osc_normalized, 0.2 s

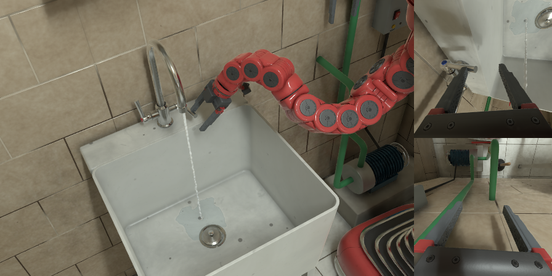R 592 51 447, 0 0 -100, 0 100 0, 80. L 438 662 372, 29 48 -83, -94 1 -33, 61. Camera -538 963 1342, 66 -22 -72, -39 -92 -9

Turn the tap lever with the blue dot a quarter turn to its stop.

[0.004, 0.015, -0.003, 0.000, 0.000, 0.000, -1.00, -0.064, -0.103, 0.143, 0.007, -0.028, -0.002, -1.00]
